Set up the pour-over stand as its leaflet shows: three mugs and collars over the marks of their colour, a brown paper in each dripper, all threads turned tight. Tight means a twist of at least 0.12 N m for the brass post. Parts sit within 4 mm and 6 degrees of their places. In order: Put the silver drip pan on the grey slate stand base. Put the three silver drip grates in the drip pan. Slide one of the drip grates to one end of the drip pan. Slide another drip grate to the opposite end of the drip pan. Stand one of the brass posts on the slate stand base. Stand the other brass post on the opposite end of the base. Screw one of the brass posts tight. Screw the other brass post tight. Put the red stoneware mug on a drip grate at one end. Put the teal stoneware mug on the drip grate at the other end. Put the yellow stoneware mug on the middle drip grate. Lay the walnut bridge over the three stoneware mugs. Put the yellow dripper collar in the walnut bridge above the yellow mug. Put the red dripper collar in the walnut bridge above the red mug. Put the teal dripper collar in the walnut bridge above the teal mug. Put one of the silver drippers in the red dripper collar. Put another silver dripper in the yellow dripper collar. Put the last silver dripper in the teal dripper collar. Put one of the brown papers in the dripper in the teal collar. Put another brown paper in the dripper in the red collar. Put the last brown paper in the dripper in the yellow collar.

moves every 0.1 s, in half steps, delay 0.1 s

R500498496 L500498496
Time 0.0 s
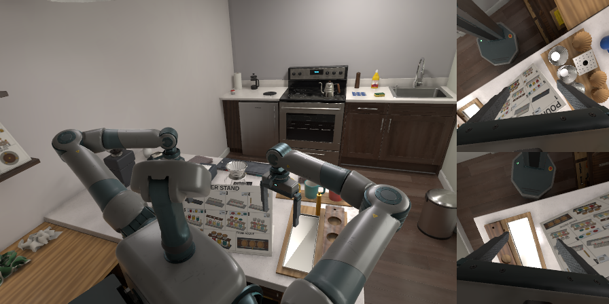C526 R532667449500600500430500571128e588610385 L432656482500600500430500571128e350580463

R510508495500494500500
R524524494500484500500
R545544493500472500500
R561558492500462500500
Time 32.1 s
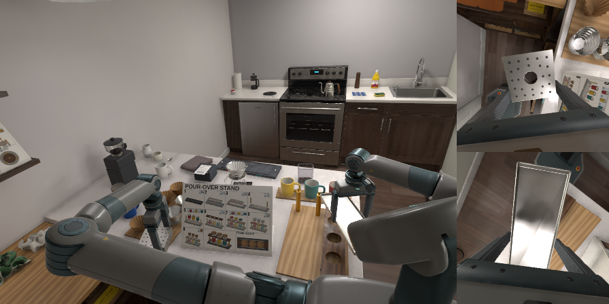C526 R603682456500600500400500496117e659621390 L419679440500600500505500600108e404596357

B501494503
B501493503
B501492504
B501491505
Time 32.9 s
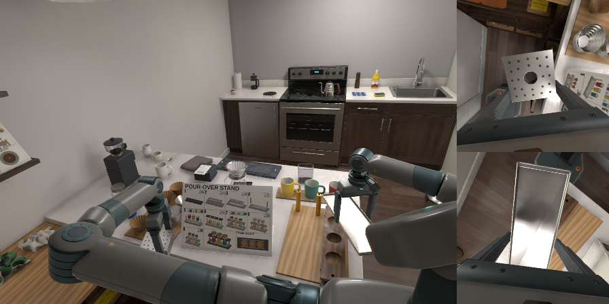C526 R606682455500600500400500494117e663621391 L422679435500600500503500600108e410596351

B502487507
B502486507
B502485508
B503485508
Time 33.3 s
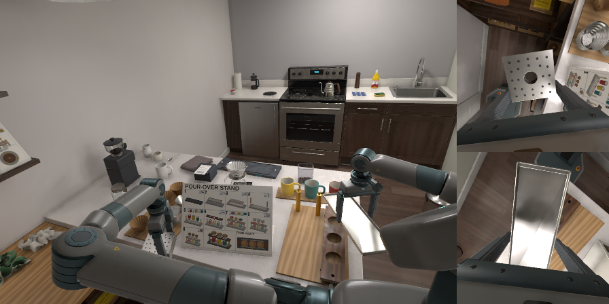C526 R608682455500600500400500492117e667621392 L425679430500600500500500600108e414596347

B503485508
B503484508
B502483509
B503483509
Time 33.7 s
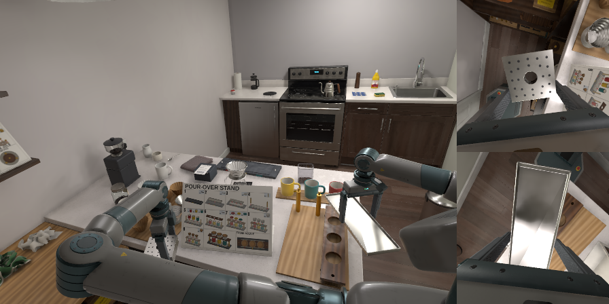C526 R611682455500600500401500490117e671621394 L428679427500600500498500600108e420596342

B503483509
B503482509
B502482510
B503482510
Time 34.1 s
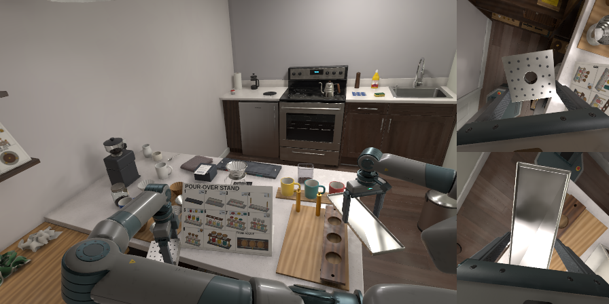C526 R614682455500600500401500487117e676621395 L432679422500600500496500600108e426596337

B503482510
B503481510
B503481510
B503482509
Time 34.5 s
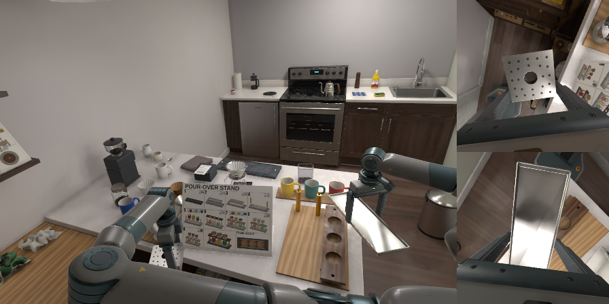C526 R617682455500600500401500484117e680621397 L437679416500600500492500600108e432596331

B503482509
B503482510
B503482510
B503483509
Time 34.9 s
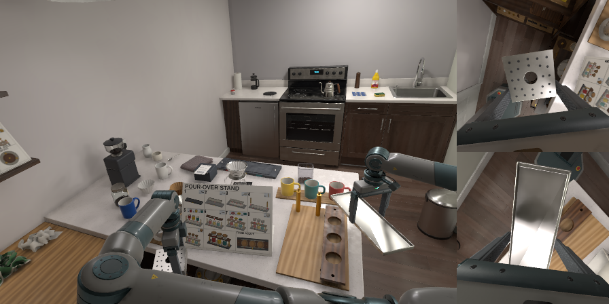C526 R620682455500600500402500481117e685621399 L440679411500600500490500599108e439596326

B502483509
B502483509
B502484509
B503484508
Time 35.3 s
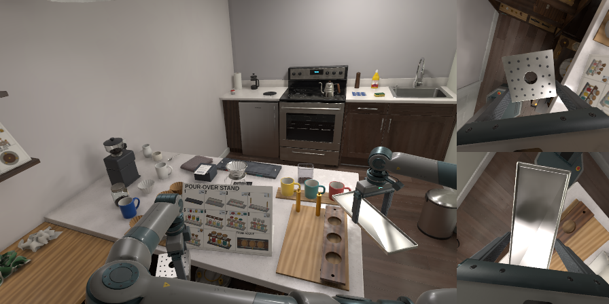C526 R623682455500600500402500478117e689621400 L445679406500600500487500599108e445596322

B503485508
B503485508
B502486507
B502487507
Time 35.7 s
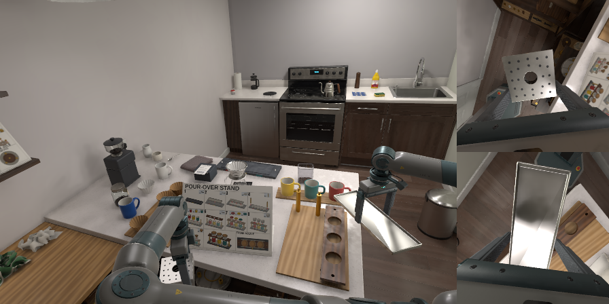C526 R625682455500600500403500476117e693621402 L448679403500600500485500599108e450596318

B502488506
B502489506
B501489506
B501490506
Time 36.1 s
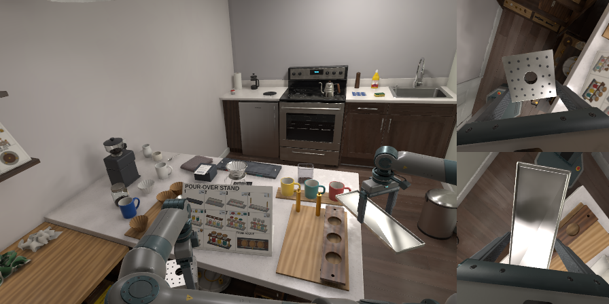C526 R627682455500600500403500474117e696621404 L451679399500600500483500599108e455596315

B501491505
B502492504
B501493503
B501494503
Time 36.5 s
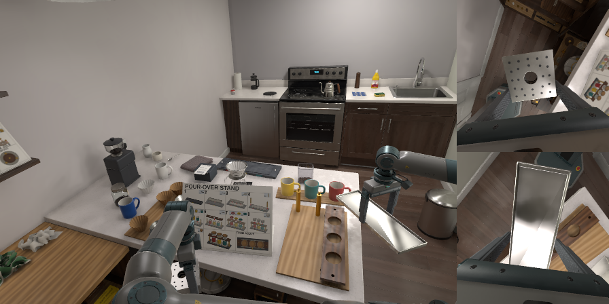C526 R629682455500600500404500473117e698621405 L454679397500600500482500598108e458596313

B501495503
B501496502
B500497501
hold
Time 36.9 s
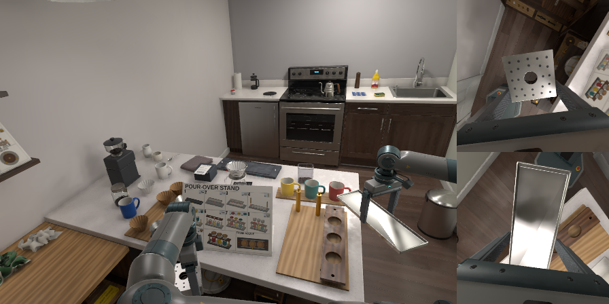C526 R630682455500600500404500473117e699621405 L455679396500600500481500598108e459596312

hold
B501499501
hold
B502498502
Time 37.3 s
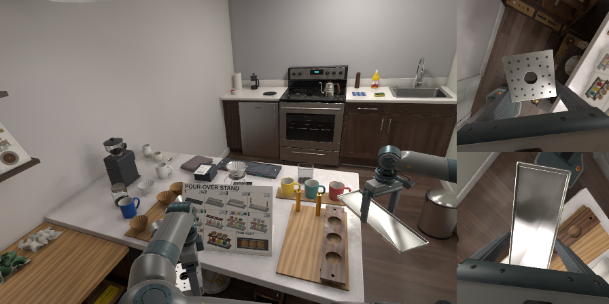C526 R629682456500600500404500472117e699621405 L455679396500600500481500598108e460596312

B503497502
B504495504
B505494504
B506494504
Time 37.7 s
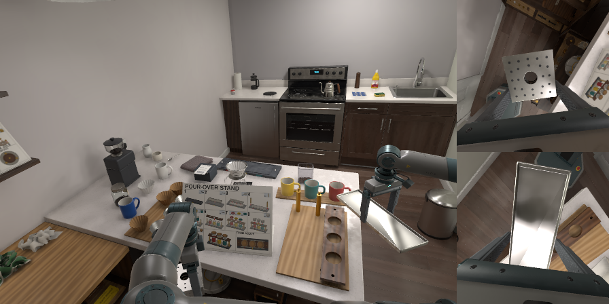C526 R630682457500600500404500472117e700621407 L456679396500600500480500598108e462596312

B506493504
B506493505
B507492506
B507492506
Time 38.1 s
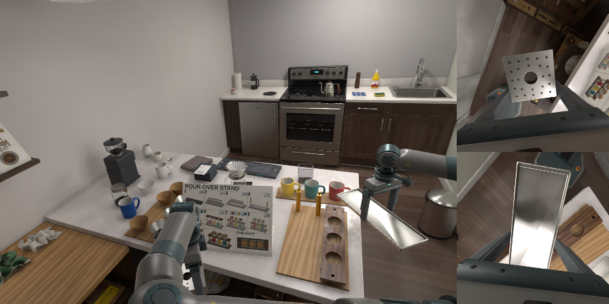C526 R631682459500600500404500471117e702621411 L457679396500600500479500598108e465596312

B507492506
B507492506
B508492506
B507492506
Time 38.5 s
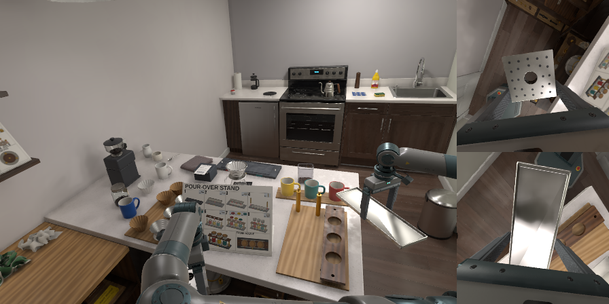C526 R632682462500600500405500469117e703621415 L460679395500600500477500597108e468596312

B507493505
B506493505
B506494505
B505494504
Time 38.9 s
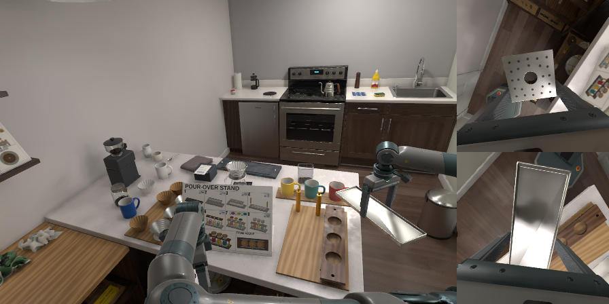C526 R632682464500600500406500467117e705621418 L461679395500600500476500597108e471596311

B504495503
B503496502
B502498502
hold
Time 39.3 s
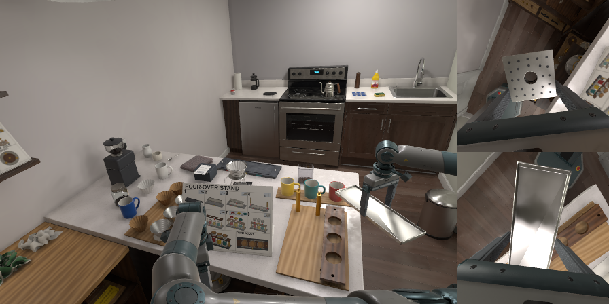C526 R633682466500600500406500467117e705621420 L462679395500600500475500597108e473596312

hold
B501499501
B502498502
B502497502
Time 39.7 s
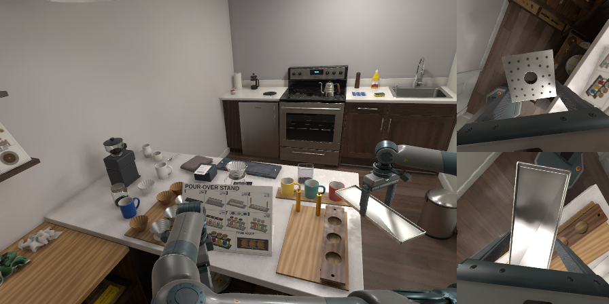C526 R632682466500600500406500466117e705621421 L462679395501600500474500597108e473596311

B503496502
B504495503
B505494504
B506494505
